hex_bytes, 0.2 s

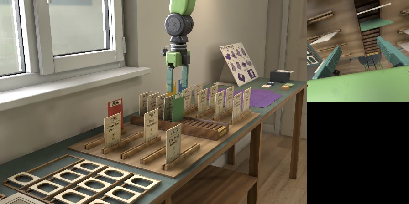R 91 281 1383, -3 100 1, 56 0 83, 104. Camera 489, 0 24 97, 100 2 0

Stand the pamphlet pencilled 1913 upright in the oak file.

6DB5E0812800800800000
